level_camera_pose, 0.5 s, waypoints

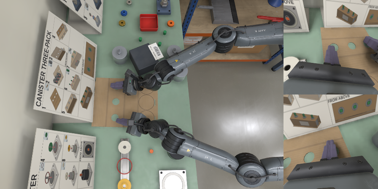R -114 935 363, -88 47 10, 11 0 99, 0. L -78 922 182, -79 56 24, 29 0 96, 0. Base. Camera 954, 2 95 32, 100 -3 0
R471734341412547510511500599000 L481730296421556524529500596000 B500500500

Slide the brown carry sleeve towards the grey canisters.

R469735342412547510512500599005 L480730296421556524529500596000
